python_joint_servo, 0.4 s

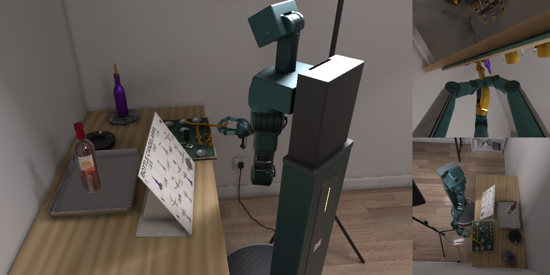R joints 54 12 106 40 -78 -92, 513 -232 50, 91 41 -8, -20 60 78, 2, tips 0 -4 150, 11 6 152, -9 5 151. Torso joints 459. Base. Camera -511 856 901, 61 -59 -52, -70 -71 -2
arm.servo_j([0.938, 0.218, 1.855, 0.694, -1.365, -1.599])
arm.gripper.move(0.002)
arm.move_thumb(0.000, -0.004, 0.150)
arm.move_index(0.011, 0.006, 0.152)
arm.move_middle(-0.009, 0.005, 0.151)
torso.move(0.459)
base.move(0.000, 0.000, 0.000)

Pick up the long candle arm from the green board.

arm.servo_j([0.956, 0.283, 1.778, 0.774, -1.548, -1.393])
arm.gripper.move(0.031)
arm.move_thumb(0.000, 0.015, 0.136)
arm.move_index(-0.025, -0.012, 0.120)
arm.move_middle(0.026, -0.012, 0.120)
